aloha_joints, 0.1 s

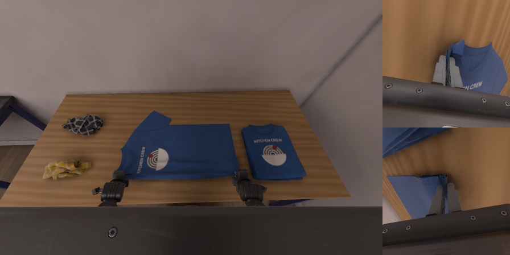R joints -26 0 -6 106 12 -45 84, 352 -248 825, 57 -5 -82, -82 -2 -57, 7. L joints -22 25 -25 105 34 -53 96, 340 371 825, 50 28 -82, 86 -4 51, 5. Torso joints 945. Base. Head 0 56. Camera 121 0 1629, 56 0 -83, 0 -100 0
[-0.375, 0.437, -0.438, 1.825, 0.589, -0.918, 1.683, 0.05, -0.446, -0.002, -0.110, 1.854, 0.204, -0.792, 1.461, 0.07, 0.945, 0.000, 0.000, 0.000, -0.001, 0.980]

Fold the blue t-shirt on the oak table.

[-0.375, 0.437, -0.437, 1.825, 0.588, -0.918, 1.684, 0.22, -0.447, -0.003, -0.110, 1.857, 0.206, -0.795, 1.460, 0.22, 0.945, 0.000, 0.000, 0.000, -0.001, 0.980]
